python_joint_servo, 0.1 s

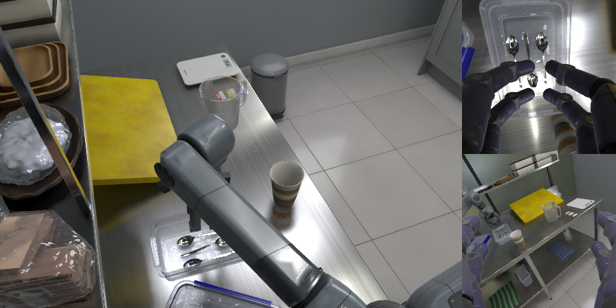R joints 5 27 17 137 -89 73 -100, 474 -92 416, 48 86 -15, 82 -50 -29, 151, tips 22 -87 176, 22 87 176, -22 87 176, -22 -87 176. L joints -26 63 54 83 -119 101 -38, 435 749 148, 14 9 -99, 98 -14 12, 13, tips 22 17 176, 22 -15 175, -22 -15 175, -22 16 176. Torso joints 648. Camera -70 827 874, 66 -20 -72, -33 -95 -3
right.servo_j([0.081, 0.476, 0.305, 2.396, -1.553, 1.271, -1.751])
right.gripper.move(0.151)
right.move_thumb(0.022, -0.087, 0.176)
right.move_index(0.022, 0.087, 0.176)
right.move_middle(-0.022, 0.087, 0.176)
right.move_ring(-0.022, -0.087, 0.176)
left.servo_j([-0.448, 1.106, 0.940, 1.452, -2.079, 1.756, -0.659])
left.gripper.move(0.013)
left.move_thumb(0.022, 0.017, 0.176)
left.move_index(0.022, -0.015, 0.175)
left.move_middle(-0.022, -0.015, 0.175)
left.move_ring(-0.022, 0.016, 0.176)
torso.move(0.648)

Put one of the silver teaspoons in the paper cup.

left.servo_j([-0.455, 1.139, 0.877, 1.422, -2.118, 1.740, -0.569])
left.gripper.move(0.014)
left.move_index(0.022, -0.017, 0.176)
left.move_middle(-0.022, -0.017, 0.176)
left.move_ring(-0.022, 0.017, 0.176)
